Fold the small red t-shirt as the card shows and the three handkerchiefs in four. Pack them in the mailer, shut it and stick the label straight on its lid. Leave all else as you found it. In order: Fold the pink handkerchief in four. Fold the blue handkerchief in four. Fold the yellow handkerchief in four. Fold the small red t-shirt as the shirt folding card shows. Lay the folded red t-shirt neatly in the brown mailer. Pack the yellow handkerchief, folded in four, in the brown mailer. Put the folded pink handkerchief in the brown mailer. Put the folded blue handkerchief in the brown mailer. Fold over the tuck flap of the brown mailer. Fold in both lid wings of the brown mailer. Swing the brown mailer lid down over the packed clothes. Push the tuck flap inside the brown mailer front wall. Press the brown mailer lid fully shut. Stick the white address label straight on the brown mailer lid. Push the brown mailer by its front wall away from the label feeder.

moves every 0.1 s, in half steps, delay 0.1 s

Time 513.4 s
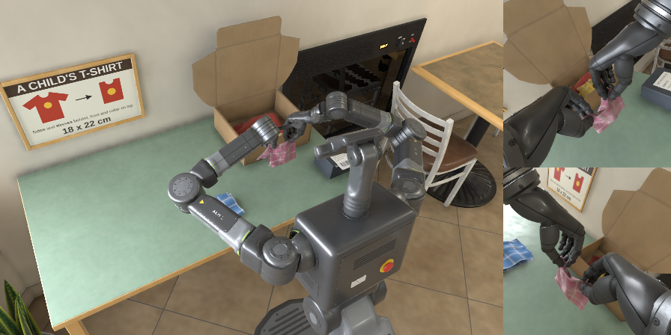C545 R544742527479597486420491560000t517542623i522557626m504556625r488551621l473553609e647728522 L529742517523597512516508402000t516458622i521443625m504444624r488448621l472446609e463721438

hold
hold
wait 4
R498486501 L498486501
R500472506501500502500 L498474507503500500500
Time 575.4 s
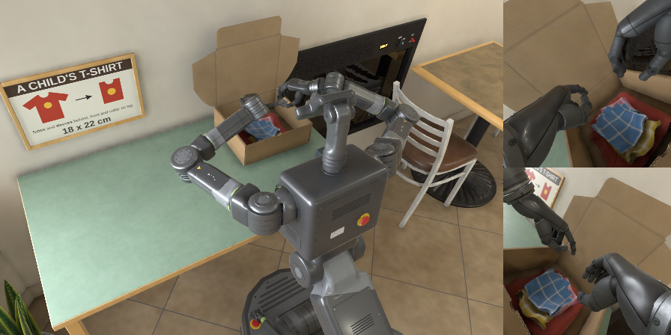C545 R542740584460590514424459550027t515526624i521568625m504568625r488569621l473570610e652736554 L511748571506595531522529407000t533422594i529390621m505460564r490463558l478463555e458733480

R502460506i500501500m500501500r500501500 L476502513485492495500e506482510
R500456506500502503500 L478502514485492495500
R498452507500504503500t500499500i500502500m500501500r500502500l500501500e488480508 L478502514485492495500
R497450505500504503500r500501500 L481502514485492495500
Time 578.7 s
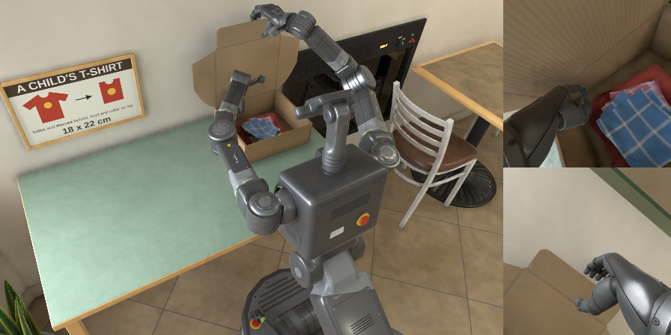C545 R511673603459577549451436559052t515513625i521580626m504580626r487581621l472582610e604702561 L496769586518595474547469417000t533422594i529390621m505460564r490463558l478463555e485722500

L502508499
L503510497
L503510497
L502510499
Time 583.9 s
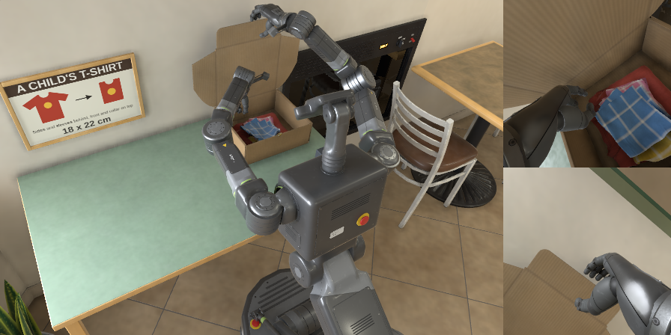C545 R511673603459577549451436559052t515513625i521580626m504580626r487581621l472582610e603702561 L500762583518595475546469417027t528463624i524394623m505449606r488464589l480467572e481719498

Lt490533497r499439518l491434520
Lt495517496i499500500m500483499r498469500l498459499
Lm500489499r499489498l501483494
Lt499504499l501493496
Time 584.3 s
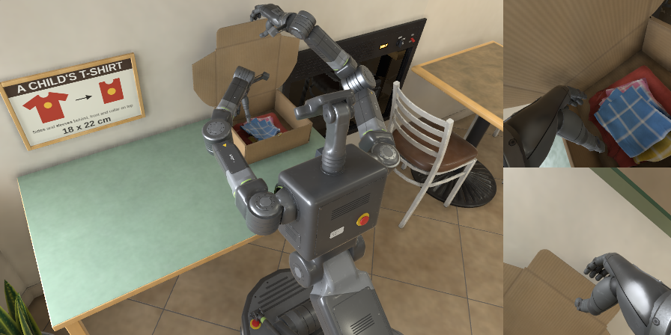C545 R511673603459577549451436559052t515513625i521580626m504580626r487581621l472582610e604702561 L500762583518595475546469417096t516509624i521396625m504398625r488396622l472402606e481719498

Li500499500
hold
hold
R497498500502502499500 L500490494503498500500t500499500i500501500m500501500r500501500l500498499
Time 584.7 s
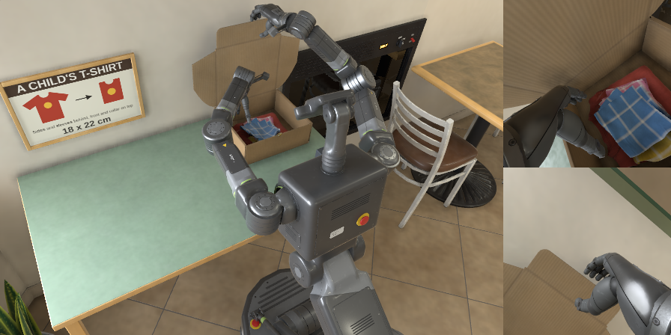C545 R511673603459577549451436559052t515513625i521580626m504580626r487581621l472582610e604702561 L500762583518595475546469417096t515512623i521394624m504393625r488393621l472398603e481719498

R494496502502504499500 L501484492504498499500t500498501i500502501m500503501r500502500l500499500
R491496505 L501478492506498498500m500502500
R491496505500502500500 L501478492507498496500t500498501i500502501m500503500r500503500l500501501
R492496507501504502500 L501476492507496496500
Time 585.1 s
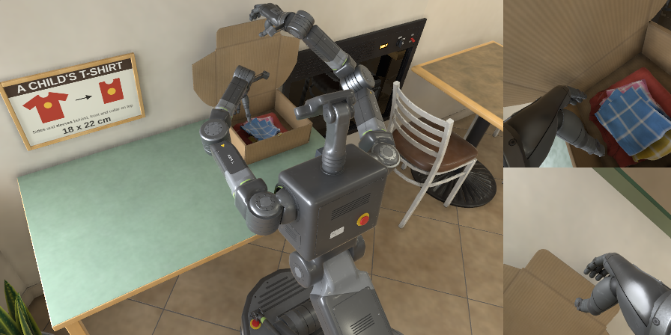C545 R509673605460577550452436560052t515513625i521580626m504580626r487581621l472582610e602701561 L500759582519596478547472416096t515510624i521396625m504396625r488395621l472397603e478719496

R492496507501504502500 L499474490509496498500t500497501i500503501m500502500r500503500
R491498508500504500500 L499472490510496496500t500496501i500501500m500501500l500501501e478488484
R491496508500504500500 L498472489510496496500t500491502i500503501m500502500r500503500l500502501
R490496506500506500500 L498470489509496495500t500498500i500502500m500504500
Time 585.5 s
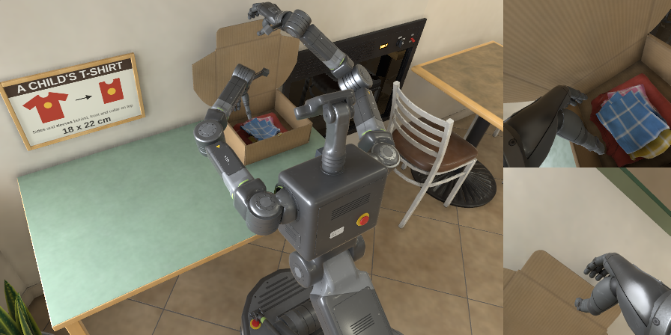C545 R508673607462577551454436561052t515513625i521580626m504580626r487581621l472582610e599700560 L500754581522596486549476416092t515506625i521400626m504398625r488399621l472399604e473716493

R491498508500506500500 L496468490509496495500t500498499m500505500r500504500l500502501
R491498508503506500500 L495466491512496495500i500501499m500504500
R492498509 L492464491513494494500t500498499i500502499m500505500r500504500l500502501
R492498507500504500500 L487462488518492490500t500498500i500503500m500503500r500503500
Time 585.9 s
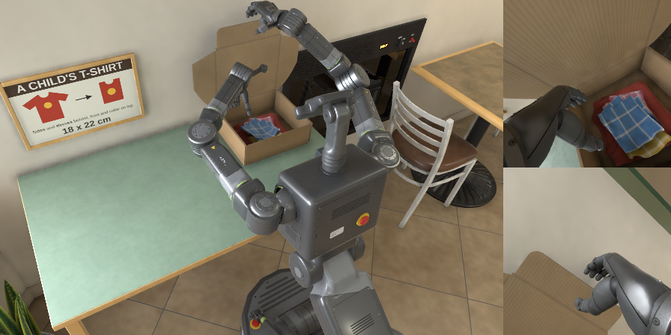C545 R506673610464576553457435563052t515513625i521580626m504580626r487581621l472582610e596700560 L499748579526596494550481416084t515502624i521402626m504403625r488403621l472402605e468715490

R492498507500504500500 L480462483522488486500t500497500i501500500m500501500r500504500l500504502
R492498507500504500500 L465462475525486481500t500491501i500504501m500502500r500503500
R494498508t500501500m500499500 L454460468527486479500t500495500i500504500m500505500r500504500l500502501
R494498508500504500500 L444460464528486478500r500503500l500503501e437520430
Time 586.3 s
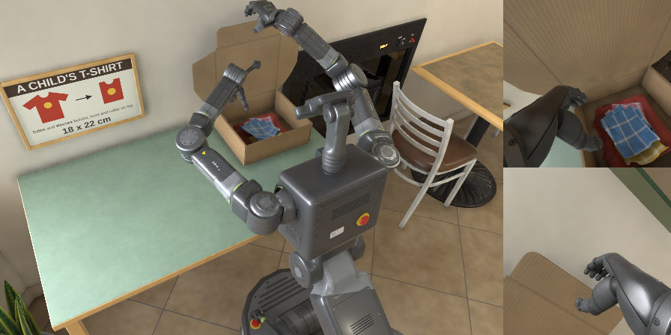C545 R505673612465577554458436564052t515513625i521580626m504580626r487581621l472582610e594699559 L494739577536592513556489418075t515496625i521406626m504406625r488407621l472406607e457718479

R494498508 L437460462530486479500t500498499i500502499m500505500r500505500l500504502
R495500504500504500500 L435462461530486479500i500503500
R497498503i500499500r500499500l500499500 L437464464527486479500t499497500i500504500m500504500r500504500l500504501
R500500503501502502500 L440466467527486479500i500505500
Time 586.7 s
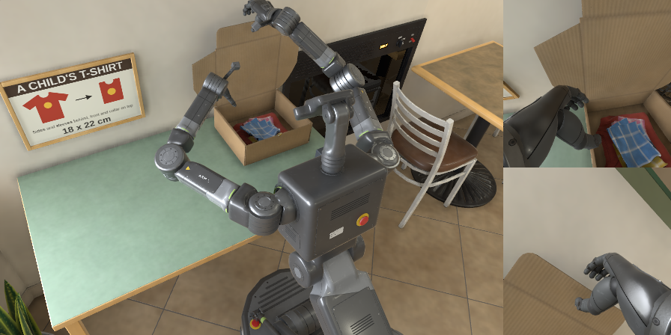C545 R503673614467577555460436565051t515514625i521580626m504580626r487580621l472582610e592699558 L481731570547580536564497423067t516493624i521410626m504412625r488412621l472411609e445724463

R501502502501502502500r500498500 L447468472525486481500t500497500i500504500m500504500r500503500l500502500
Rt500505499i500497499m500498499l500499500 L452472478523488480500t500499500i500499500m499500500
R502502499t500502500i500498500m500497500r500498500 L453472483520488483500t500494500i500502500m500501500r500503500l499499499e486514459
R502504499t500503500i500497500m500499500l500498500 L454474487518490484500t500498500m500502500l499495498e488510462
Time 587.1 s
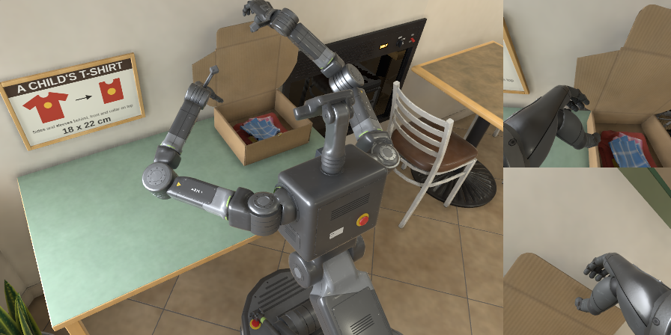C545 R503674615467576555461435565046t515516624i521577625m504578625r487579621l472581610e592699558 L469724565553565554571501430062t515491624i521413626m504415625r488415621l473417611e440729452

R503506500t501508500i500495500m500498500r500498500l500498500 L455474491519490486500t500498500i500504500m500504500r500502500l499497498
R503506500t500502500i500499500m500499500 L456480496517490486500t500499500i500501500m500501500l499498498
R503506500t500505499i500497499m500497499r500498500l500498500 L458480497517490486500t500493500i500503500m500501500r500502500l499501498
R503506500t499497500i500501500m500498500 L459480499515492487500t500498500i500502500m500502500l500496499
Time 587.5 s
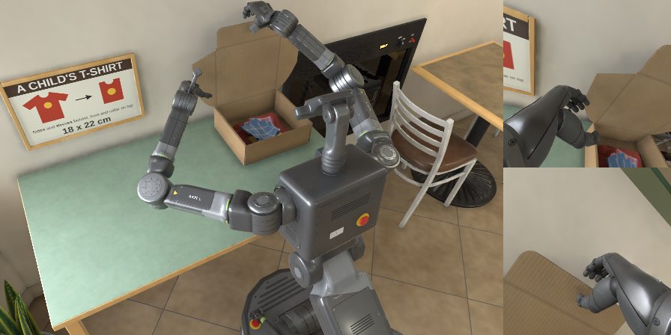C545 R503676615467576555461435565039t515521624i521574625m504576625r487577621l472579610e592700559 L459719564555551566576501435056t515488624i521416626m504418625r488418621l473417610e439731446

R503506497t500498500r500498500 L460482500515492487500t500498500m500501500r500502500l500500499
R503504497i500501500 L464482502514492488500t500494500i500504500m500503500l500503500
R504506499l500499500 L466484503515492490500t500501500i501500500m500501500r500502500l500503499
R503506500t500504500i500498500m500499500r500499500 L469486503513492491500t500496500i500503500m500502500l500502500
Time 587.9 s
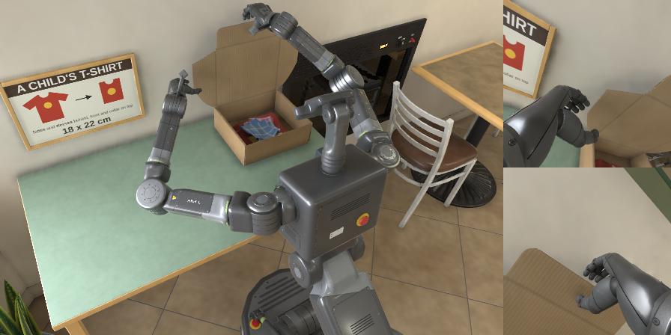C545 R502677615467576555461435565040t515519624i521574625m504575625r487575621l472577610e593701559 L450715565555538574580501440047t515482624i521420626m504420625r488420621l473418610e439734444

R503506500t500501500i500499500 L473490505511494491500t500502500m500502500r500502500
Rt500504500i500498500m500499500l500499500 L476488505511494491500
R504502499t500499500i500500501 L480490504509494492500
Ri500500501 L489494502i500501500
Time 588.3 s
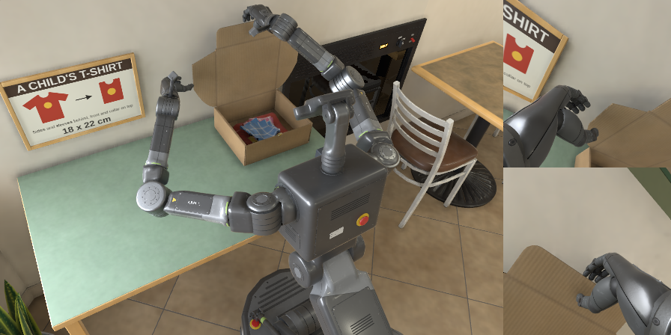C545 R502679615467576555461435565036t515522624i521573625m504574625r487574621l472576610e593702560 L444713566554528580583500444046t515483624i521422626m504422625r488422621l473419610e439736443

R504500499
Ri500500499
hold
hold
hold
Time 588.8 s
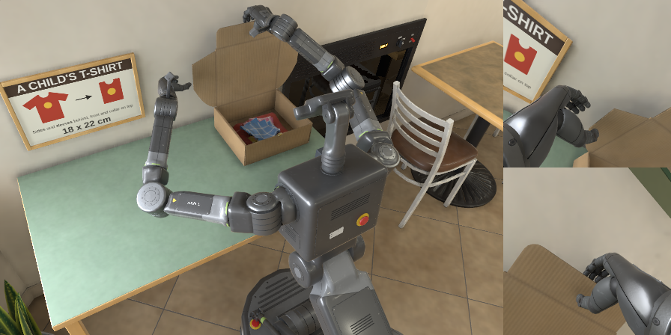C545 R503679615467576555461435565038t515521624i521573625m504574625r487574621l472576610e593702560 L443712566553526580583500445046t515484624i521422626m504422625r488422621l473419610e439736443

L506496500
R506496500 L508496501
hold
L504496499
R503498497
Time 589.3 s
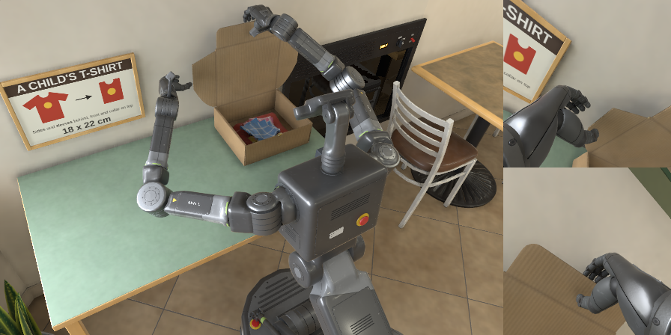C545 R503679615467576555461435565038t515521624i521573625m504574625r487574621l472576610e593702560 L443712567553526580583500445046t515484624i521422626m504422625r488422621l473419610e439736444

hold
Rt500503500i500497500m500497500r500497500l501497500
Ri500499500m500499500
Rt500499500i500501500r500500501l500501500
R504498499t500501500i500500501m500499500r500499500l500499500
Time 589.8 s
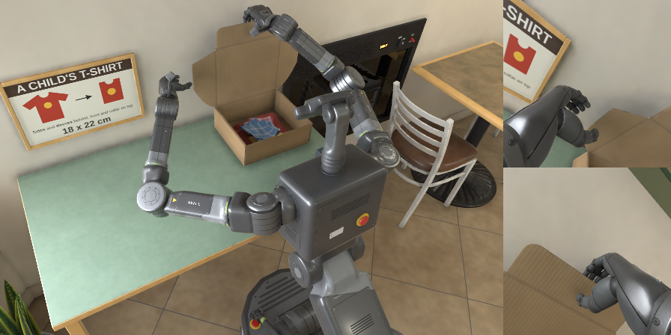C545 R503679615467576555461435565036t515522624i521573625m504572625r487572622l472575610e593702560 L443712567553526580583500445046t515484624i521422626m504422625r488422621l473419610e439736444

Rt500505499i500497500m500498500r500496500l500496500
Rt500503500i500498500m500497500l500498500
Rt500501500i500498500m500499500l500497500
Rt500503500i500497500m500499500
Rt500501500m500498500
Rt500502500m500499500
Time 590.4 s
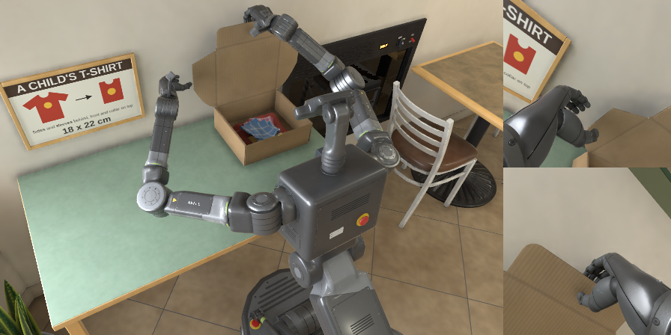C545 R503679615467576555461435565027t515526624i521568625m504569625r488568622l472570610e594702560 L443712567553526580583500445046t515484624i521422626m504422625r488422621l473419610e439736444

R503500497t500498500r500499500
Rt500499500r500498500l500498500
Rt500504500i500498500m500499500r500498500
R503498500t500509498i500495499m500498499
Rt500499500i500499500m500500501
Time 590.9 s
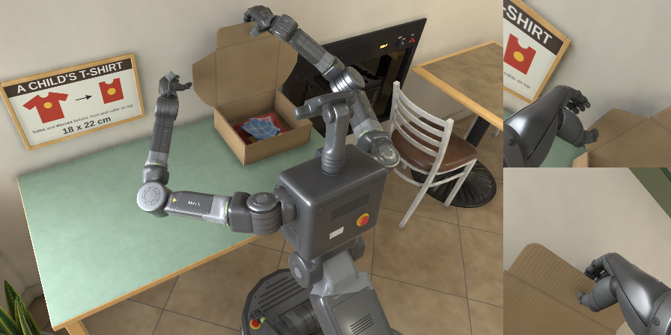C545 R503679615467576555461435565024t515528624i521566625m504568625r488566622l472568610e594703560 L443712567553526580583500445046t515484624i521422626m504422625r488422621l473419610e439736444

Rt500498500m500500501
Rt500501500i500499500m500499500
Rt500500501i500500501m500497500
Rt500501500i500499500m500498499
Rt500498501i500501500m500499500
Rt500502500i500497500m500499500r500497500l500497499
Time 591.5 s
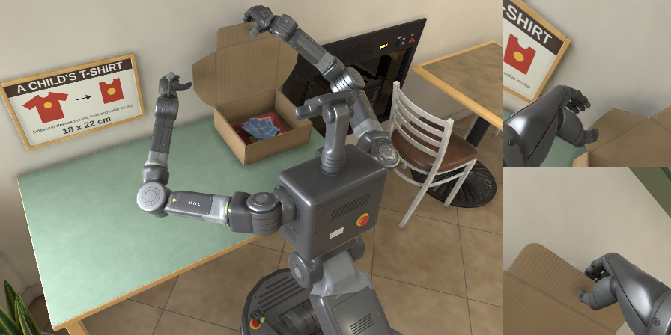C545 R503679615467576555461435565020t515529624i521563625m504565626r488564622l472566609e594703560 L443712567553526580583500445046t515484624i521422626m504422625r488422621l473419610e439736444

Rt500499500i500499500m500500501r500499500l500499499
Rt500501500m500499500r500498500l500498500
Rt500505499i500498499m500498499
Rt500502500i500499500m500497499
R504498499t500502500i500498500m500499500
Rt500505499i500497499m500498500
Rt501509497i500494498m500497499
Rt500505498i500496499r500497500l500497500
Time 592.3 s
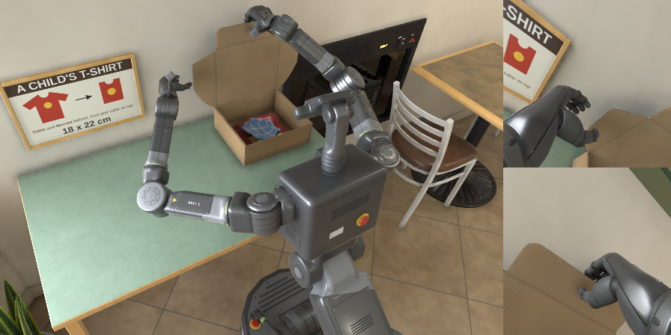C545 R503679615467576555461435565010t516536623i521559624m504562625r488563622l472566609e594703560 L443712567553526580583500445046t515484624i521422626m504422625r488422621l473419610e439736444

Rt500506498i500497499r500493500l500498500
Rr500494500
R504500499500500500500l501498499
Ri500499500m500499500
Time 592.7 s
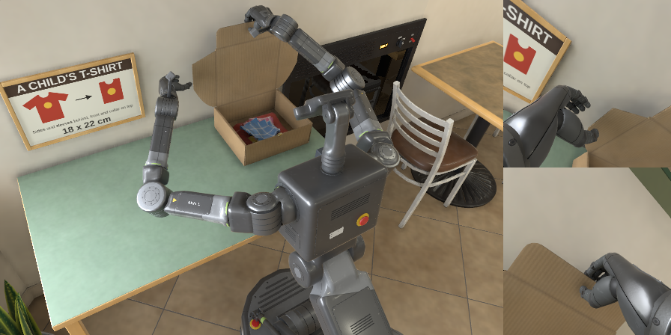C545 R503680615467576555460436565006t516538622i521557623m504560624r487557622l472565609e594703560 L443712567553526580583500445046t515484624i521422626m504422625r488422621l473419610e439736444

hold
Ri500498500l500499500
Rr500499500
hold
Ri499497499m500499500r500498500
Rt501505499
R503498500500500500500r500497499
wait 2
Ri500497499
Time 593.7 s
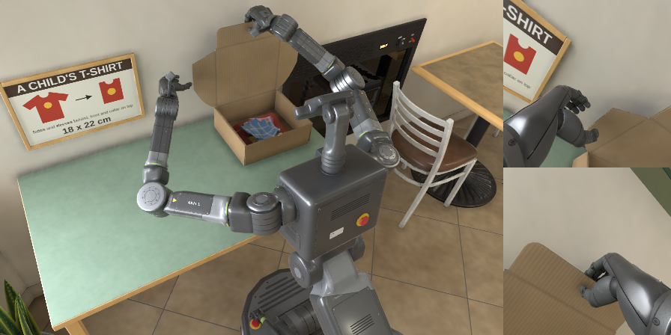C545 R503680615467577555460436565005t516538622i521557624m504558624r487556622l472565609e594703560 L443712567553526580583500445046t515484624i521422626m504422625r488422621l473419610e439736444

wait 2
R508502493507502505500
R509504486512502508500l500499500
R512504484514500509500e528516510
R512506484514500509500e525520510
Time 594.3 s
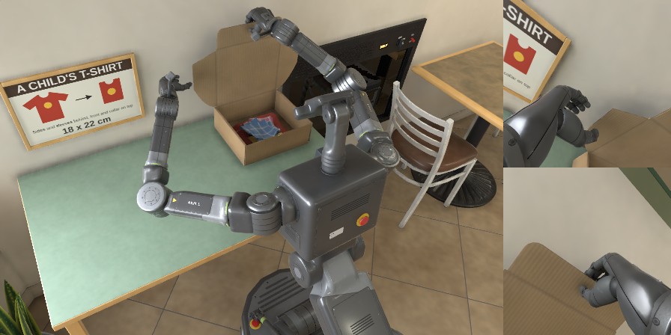C545 R504680613464571560463430561005t516538622i521557624m504558624r487556622l472566609e598705561 L443712567553526580583500445046t515484624i521422626m504422625r488422621l473419610e439736444

R512508484515500511500e525526510
R511510485515500511500
R509512486515500508500t500505499i500496499
R509514486515500508500
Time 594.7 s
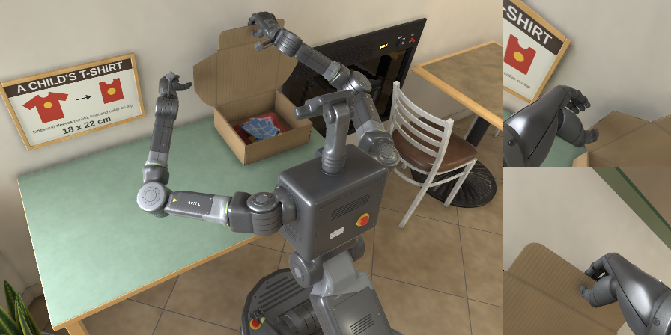C545 R506680610459561568468421552005t516539622i521558624m504558624r487557622l472566610e603710563 L443712567553526580583500445046t515484624i521422626m504422625r488422621l473419610e439736444

R511518488514500509500t500504499i500495499
R511520488514500509500
R509524489514502509500
R508528491514502509500i500492497
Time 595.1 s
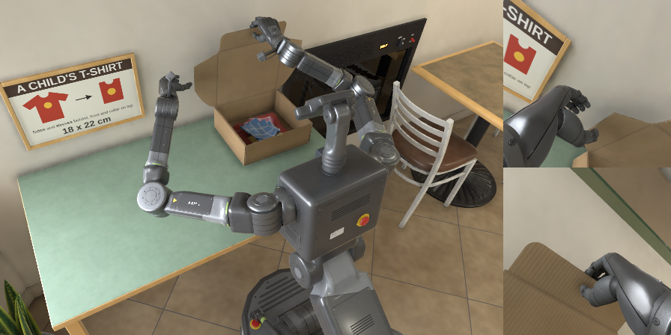C545 R508681606455550574474414543004t515540622i521560625m504558624r487557622l472567610e607716564 L443712566553526580583500445046t515484624i521422626m504422625r488422621l473419610e439736444

R508532493512502508500
R506536495512500508500
R505536496512500508500t500501500i499493498r501495498e515532502
R506532495512500508500
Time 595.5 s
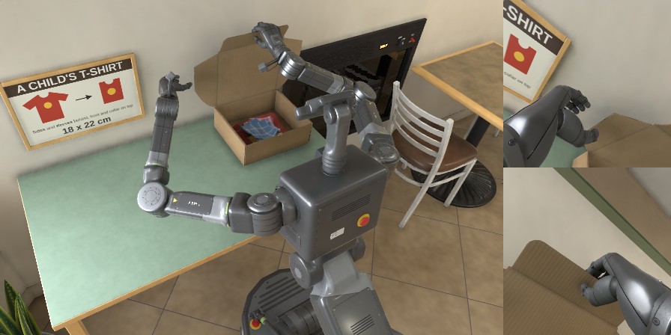C545 R510685604453540579479408534002t516542621i521558624m504559624r487557622l472566610e610722565 L443712567553526580583500445046t515484624i521422626m504422625r488422621l473419610e439736444

R505520496508500506500
R503514500t500499500m500499500l500497500
hold
hold
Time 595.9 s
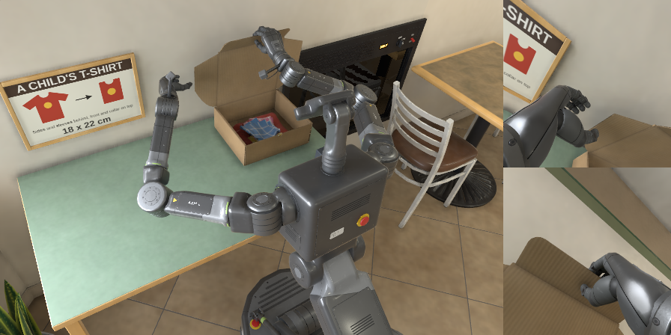C545 R510687603451535580481406530002t515541621i521557624m504558624r487556622l472565610e611724565 L443712567553526580583500445046t515484624i521422626m504422625r488422621l473419610e439736444

R501512504504502505500t500501500
R501516502509502508500l500497499
R501518502512500508500
R503518503512500508500
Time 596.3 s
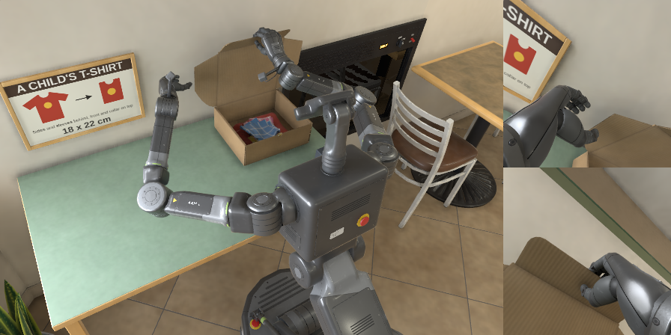C545 R510687603451528582485404524002t515541622i521556624m504558624r487556622l472564609e611727565 L443712567553526580583500445046t515484624i521422626m504422625r488422621l473419610e439736444

R501518504512500508500l500499500
R501518504511500509500
R501518504511500509500i500495499
R500520503512500508500
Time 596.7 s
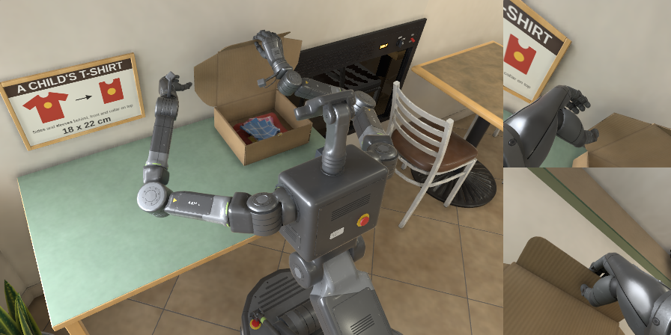C545 R510689603449518584491402515001t515541622i521557624m504558624r487557622l472564609e612732565 L443712566553526580583500445046t515484624i521422626m504422625r488422621l473419610e439736444

R501520504512500508500
R501520504511500509500m500499500e499522498
R501518504511500509500e497520497
R500520506512500508500i500494498e496522495
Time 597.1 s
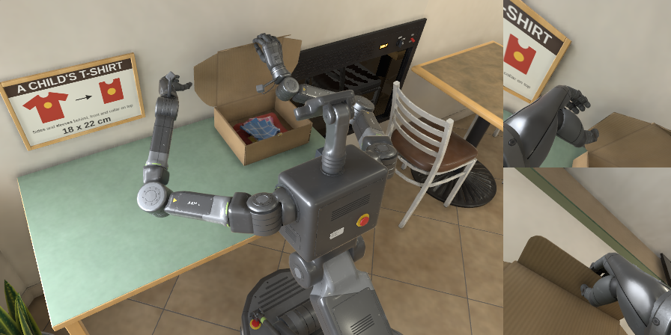C545 R510691603449507585497400506001t515541622i521556624m504558624r487557622l472564609e612737564 L443712567553526580583500445046t515484624i521422626m504422625r488422621l473419610e439736444

R500520506512500508500
R500524506512500508500
R498524507511500509500t501501501
R498522507509500508500
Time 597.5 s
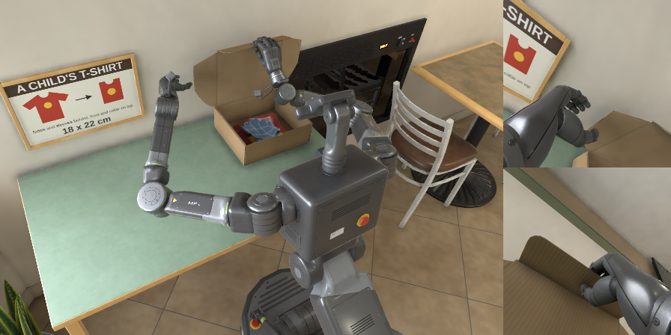C545 R510693603449495586503400496001t516541622i521556625m504558624r487557622l472563609e611741563 L443712567553526580583500445046t515484624i521422626m504422625r488422621l473419610e439736444

R498516504t500503499i499496499r500498499
R500510503501500502500t500504499i499495499m500498500
R500506503500500500500
Ri500493498m500497499r501496499
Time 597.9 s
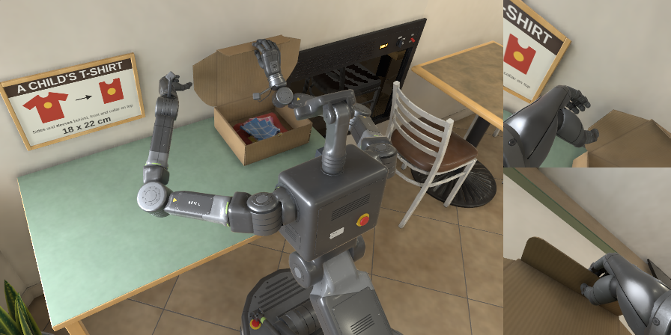C545 R510695604449491585505400493000t516543622i521557625m504558625r487558622l472563609e610742563 L443712567553526580583500445046t515484624i521422626m504422625r488422621l473419610e439736444

R501506502t500503499i500492498m500496499
R501510502501500502500
R500516503503500503500i499494498m500497499r500497499
R500520503504500502500t500501499i500498499m500499499r500499500
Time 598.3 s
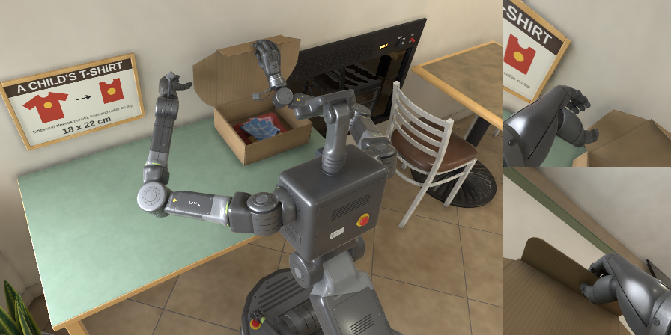C545 R510695604449489585506401491000t516543622i521557626m504557625r488558622l472563609e610743563 L443712567553526580583500445046t515484624i521422626m504422625r488422621l473419610e439736444

R500520503504500502500t500501500i500500499m500501500r500501500
R498520504504500502500t500499500i500501500m500501500l500501500
R498522504503500503500
R497522505503500503500t500498500m500499499r500499499l500502500
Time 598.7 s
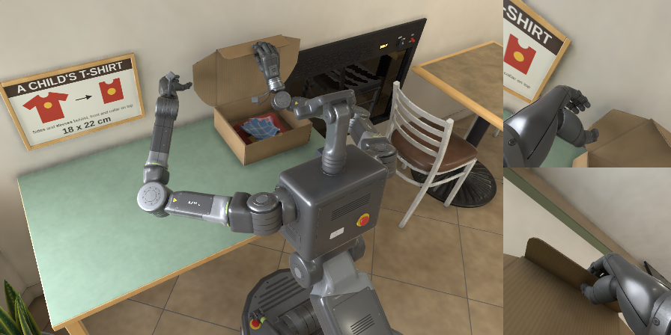C545 R509698604449485585508401487004t516542622i521561626m503562626r487562623l472564609e610746562 L443712567553526580583500445046t515484624i521422626m504422625r488422621l473419610e439736444

R498522507504500502500t500497501i500499499m500500499r500500499l500503500
R497522508504500502500t500496500i500501498m500501498r500502499l500503500
R497522508503500503500t500498500i500499498m501499498r501500499l500501500
R497520508501500502500t500494501i500500498m501500498r501503498l500501500
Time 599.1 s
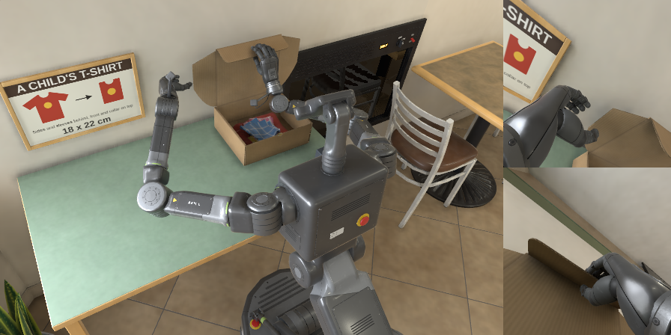C545 R509702606449481584510402484012t515539622i521565626m503566626r487565623l472567609e609748562 L443712567553526580583500445046t515484624i521422626m504422625r488422621l473419610e439736444

R497518508501500502500t500492502i500499499m501500499l500501500
R495518510501500502500t500491502i500499499m501500499r500502498
R495518510501500502500t500493501i499498499m500499499l500502500
R495518510t500495500m500498498
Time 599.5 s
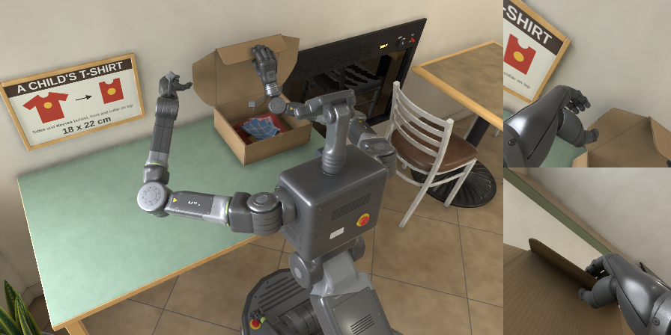C545 R508704607450479584511402482025t515530624i521570625m504570626r488569621l472568609e607749561 L443712567553526580583500445046t515484624i521422626m504422625r488422621l473419610e439736444

R494518508501500502500m500496498
R497514505i500495499r500498499
Ri500494499m500494499r500497499
Ri500493499r500497500
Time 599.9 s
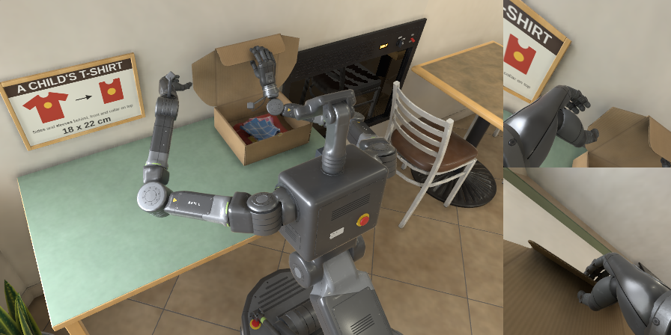C545 R507706608450477584512403481028t515527624i521570625m504570625r488569621l472569609e606749561 L443712567553526580583500445046t515484624i521422626m504422625r488422621l473419610e439736444

Ri500493499m500493499r500497500
Ri500493499r500497500
Ri500493499m500493498
Ri500493499
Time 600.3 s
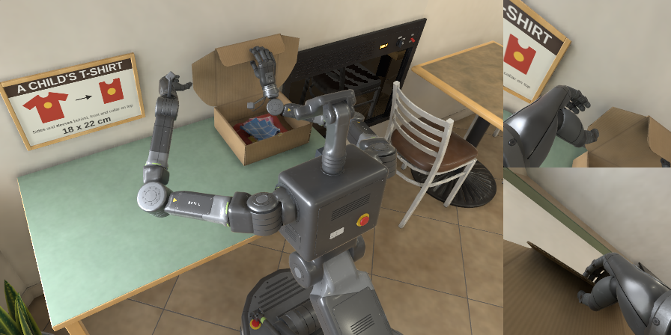C545 R507706608450477584512403481026t515527624i521568626m504569626r487567621l472569609e606749561 L443712567553526580583500445046t515484624i521422626m504422625r488422621l473419610e439736444

Rr500498500
Ri500493498
Rt500499500i500494498m501495498r500499500l500501500
R502504499497500497500
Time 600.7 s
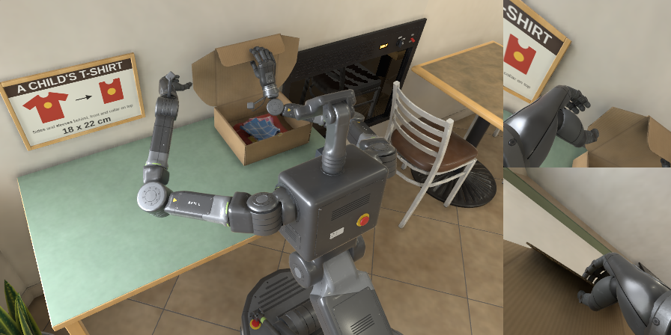C545 R507706608450477584512403481025t515527624i521567625m504567625r487566621l472569609e606749561 L443712567553526580583500445046t515484624i521422626m504422625r488422621l473419610e439736444

R503502495496498495500t500498500i500496499m501496498r500501500l500501500
R505496493496498495500r500502500l500501500e510492505
R505494493496500495500i499498499m500499499r500503500l500501500
R505492493l500501500
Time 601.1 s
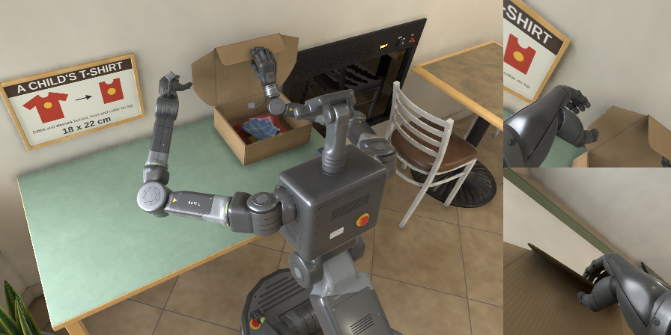C545 R507705607449481584510402483026t515525624i521566625m505566624r487568621l473570609e608748562 L443712567553526580583500445046t515484624i521422626m504422625r488422621l473419610e439736444

R506492495496500498500t500499501i500499500m499500500r500502500l500501500
R506490495496500498500t500499500i500499500m499501500l500501500
R505490496496500498500t500499500i500500499m499501500l500501500
R505490496496500498500i500500499m500501500l500501500
